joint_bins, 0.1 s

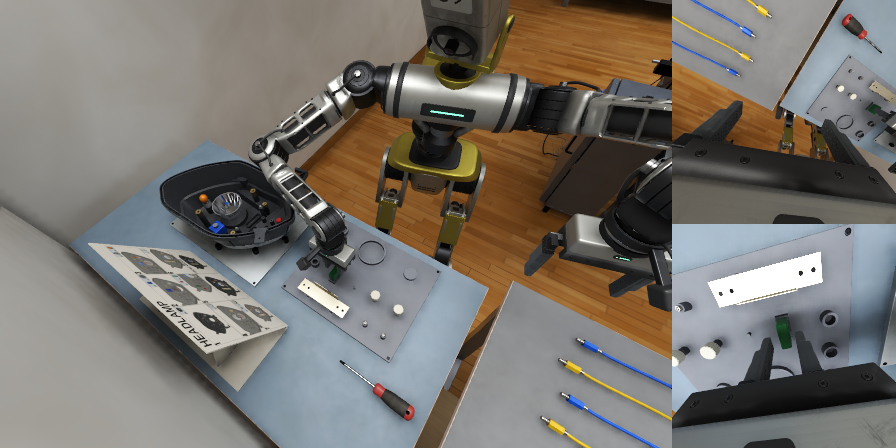R joints 58 46 -70 107 -112 93 73, 414 -192 64, 0 0 -100, -28 -96 0, 32. L joints 124 44 -103 87 -66 103 -138, 459 240 366, 0 0 -100, 0 -100 0, 110. Torso joints 393. Base. Camera 763 -15 836, -52 -23 -82, -32 94 -7

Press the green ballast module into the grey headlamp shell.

126 128 127 127 126 125 127 74 128 128 128 128 128 128 128 255 128 128 128 128
